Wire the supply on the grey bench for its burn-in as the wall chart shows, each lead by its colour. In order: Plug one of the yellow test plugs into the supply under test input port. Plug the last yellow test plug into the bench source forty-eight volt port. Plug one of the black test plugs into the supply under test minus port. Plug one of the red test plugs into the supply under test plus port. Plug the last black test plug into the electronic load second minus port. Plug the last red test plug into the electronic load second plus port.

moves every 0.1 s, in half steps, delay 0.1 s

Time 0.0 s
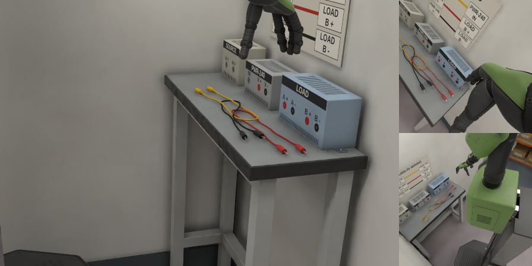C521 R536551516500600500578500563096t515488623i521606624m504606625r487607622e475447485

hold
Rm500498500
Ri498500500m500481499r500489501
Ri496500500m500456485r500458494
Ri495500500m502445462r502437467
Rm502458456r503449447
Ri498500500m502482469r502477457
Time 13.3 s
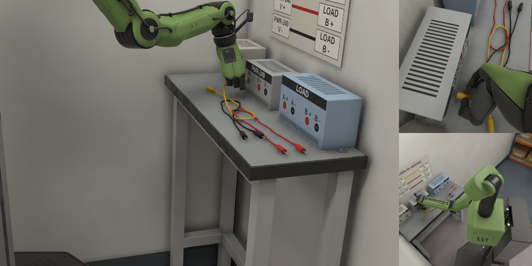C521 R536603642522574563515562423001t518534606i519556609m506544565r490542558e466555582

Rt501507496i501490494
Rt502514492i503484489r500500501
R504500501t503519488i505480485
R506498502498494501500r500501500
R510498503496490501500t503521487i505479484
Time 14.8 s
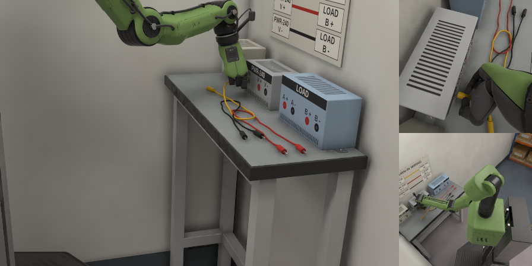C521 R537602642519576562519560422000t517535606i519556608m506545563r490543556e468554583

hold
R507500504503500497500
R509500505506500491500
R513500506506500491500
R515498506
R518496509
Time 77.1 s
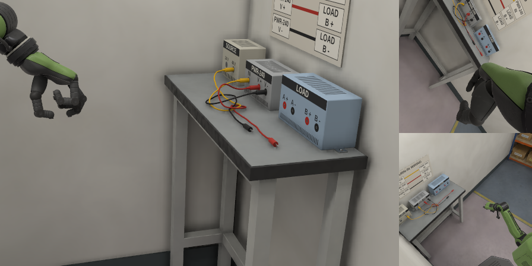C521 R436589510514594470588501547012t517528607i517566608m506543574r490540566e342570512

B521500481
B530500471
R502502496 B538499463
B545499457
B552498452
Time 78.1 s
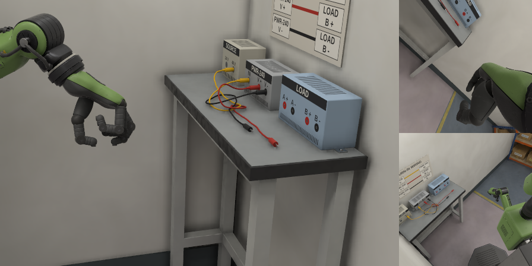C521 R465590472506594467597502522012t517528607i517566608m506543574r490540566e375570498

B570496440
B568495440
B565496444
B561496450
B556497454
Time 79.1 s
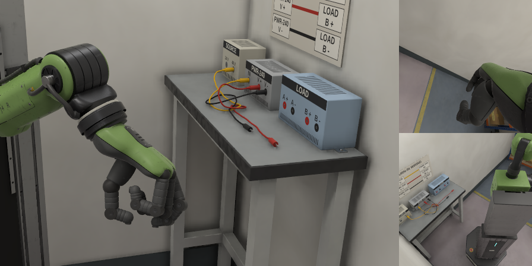C521 R487590406493594467599502485012t517528607i517566608m506543574r490540566e413570463

hold
R499498504 B501499505
B499499512
B499499520
B500499527
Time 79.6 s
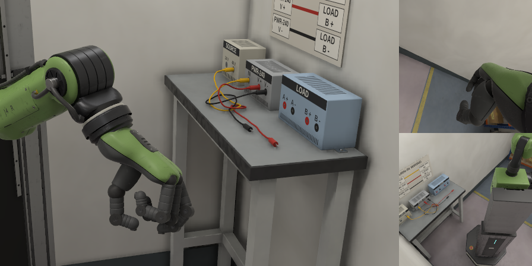C521 R489590406494594467599502486012t517528607i517566608m506543574r490540566e415570463

R502500501 B500499535
R502500501 B500499544
B500499552
R502500501 B500499558
R502500501 B500499563
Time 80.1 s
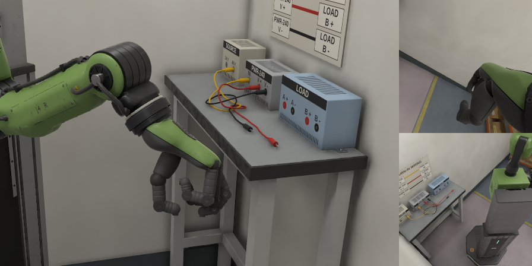C521 R504590418498594467600502500012t517528607i517566608m506543574r490540566e422570464

B500499568
R501500503500498500500 B501499573
B501499577
R502500501500500500500 B500499580
B500499583
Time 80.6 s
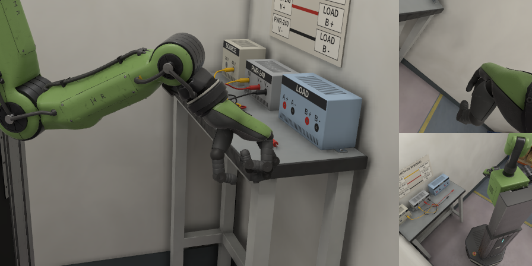C521 R526590446507594467596502526012t517528607i517566608m506543574r490540566e434570470

B501499583
B501499584
B501499584
B501499583
B501498580
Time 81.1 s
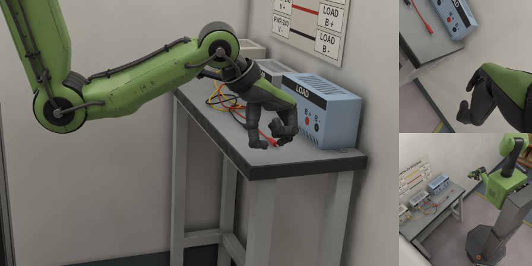C521 R541590486517594471584502555012t517528607i517566608m506543574r490540566e447570480

B501498577
B501498574
B501498570
B501498564
B501498558
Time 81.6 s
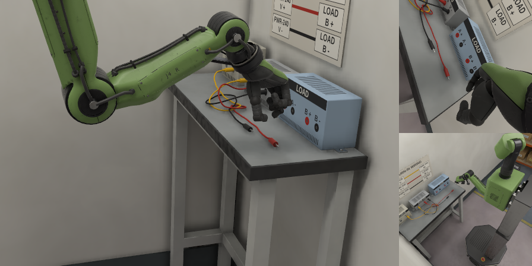C521 R543590527525594478563502578012t517528607i517566608m506543574r490540566e456570494

R500500498 B501498552
B501498545
B501498537
B500498530
B500498522
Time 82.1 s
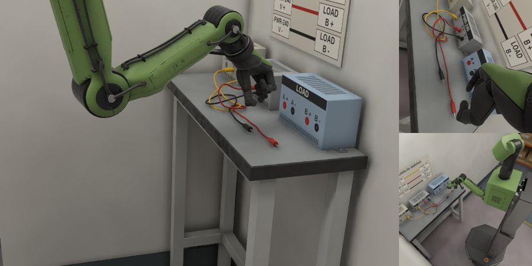C521 R539590550528594482549502587012t517528607i517566608m506543574r490540566e458570502

B501498513
R500500498
hold
hold
R498498500
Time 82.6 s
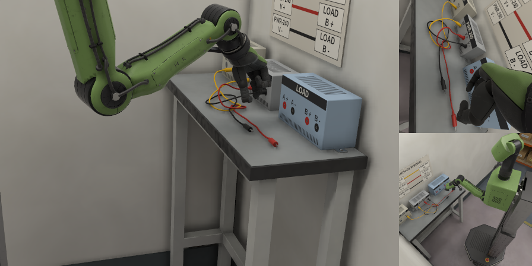C521 R538590554529594483546502589012t517528607i517566608m506543574r490540566e459570503

hold
R500500500500500500500
hold
hold
hold
R496512518508508506500t500498500i500502500 B500500500
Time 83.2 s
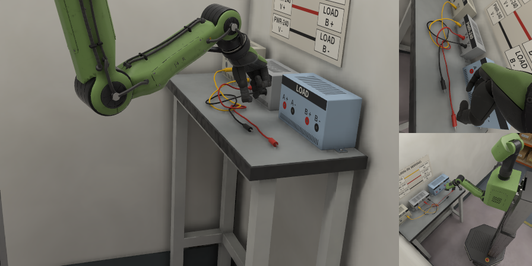C521 R538590554529594483546502589012t517528607i517566608m506543574r490540566e459570503

R494524538518518512500
R493532550524522516500
R493534550524526516500
R500532532522526514500
R508528510516524512500
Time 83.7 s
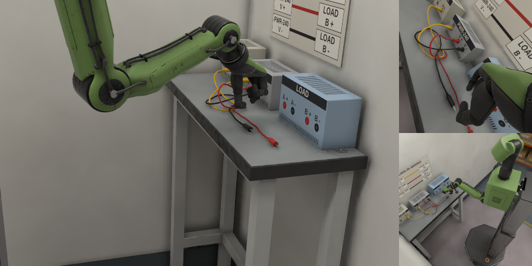C521 R536598565514599497563493577015t517526607i517568608m506543574r490540566e457569507

R508516500508516508500
R504504500504506502500
R500500500
R498500500
hold
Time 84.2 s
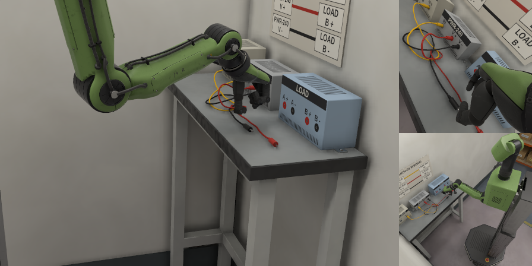C521 R537600565511599500569492572015t517526607i517568608m506543574r490540566e457569506

hold
R502500496 B500500501
R502500494500502500500 B500500505
R502500492 B500500511
R502500494 B500500514
R502500496500502500500 B500500513
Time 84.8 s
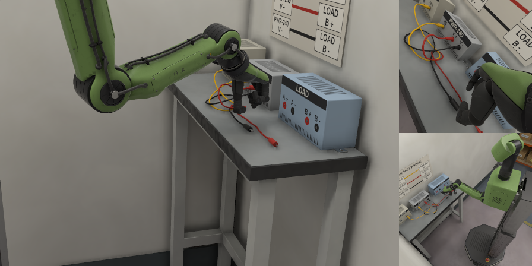C521 R536600567511599500568492573015t517526607i517568608m506543574r490540566e458569506

R502500492 B500500508
R504500488498502500500
R506500486498504500500
R506500488500504500500
R502500492
